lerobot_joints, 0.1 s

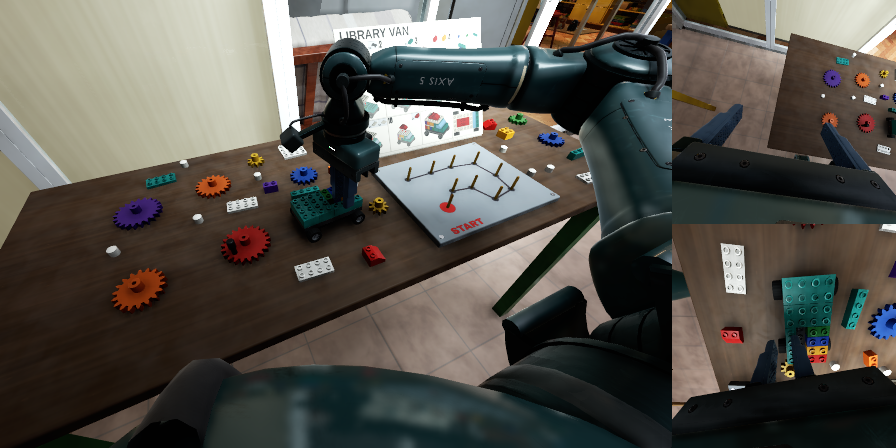R joints 101 48 -96 106 -82 90 -46, 444 -200 78, 0 0 -100, 97 25 0, 20. L joints 16 105 29 112 107 -94 28, 369 401 340, 56 1 -83, 0 -100 -1, 110. Torso joints 229. Base. Head -24 46. Camera 103 -33 398, 64 -28 -72, -41 -91 0
{"right_j1.pos": 100.7, "right_j2.pos": 47.7, "right_j3.pos": -95.8, "right_j4.pos": 106.1, "right_j5.pos": -82.2, "right_j6.pos": 90.0, "right_j7.pos": -46.4, "right_grip.pos": 18, "left_j1.pos": 15.9, "left_j2.pos": 105.5, "left_j3.pos": 29.3, "left_j4.pos": 111.5, "left_j5.pos": 107.0, "left_j6.pos": -94.1, "left_j7.pos": 28.2, "left_grip.pos": 100, "t1.pos": 228.9, "forward.pos": 0.0, "left.pos": 0.0, "turn_left.pos": 0.0, "pan.pos": -24.1, "tilt.pos": 45.9}

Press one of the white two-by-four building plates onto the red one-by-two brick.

{"right_j1.pos": 101.0, "right_j2.pos": 46.9, "right_j3.pos": -95.9, "right_j4.pos": 108.4, "right_j5.pos": -82.0, "right_j6.pos": 89.7, "right_j7.pos": -52.5, "right_grip.pos": 55, "left_j1.pos": 16.0, "left_j2.pos": 105.4, "left_j3.pos": 29.2, "left_j4.pos": 111.6, "left_j5.pos": 106.9, "left_j6.pos": -94.1, "left_j7.pos": 28.2, "left_grip.pos": 100, "t1.pos": 229.5, "forward.pos": 0.1, "left.pos": 0.0, "turn_left.pos": 0.0, "pan.pos": -24.0, "tilt.pos": 45.9}
